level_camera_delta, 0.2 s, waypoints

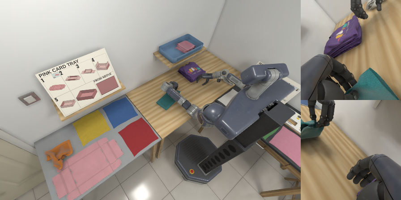R 520 1112 1010, -29 96 -3, -89 -26 38, 47, tips 15 16 124, 21 78 125, 4 78 126, -13 78 122, -28 80 109. L 257 1128 926, 15 98 16, -61 22 -76, 5, tips 16 -41 122, 21 -61 125, 4 -60 125, -13 -56 122, -28 -58 109. Base. Camera 1225, 2 81 58, 100 -2 0

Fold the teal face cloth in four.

R500500500500500500500t500500500i500500500m500499500r500500500l500500500 L487489486504498496495t501492497i500508497m500503498r500500500l500500500 B500500500
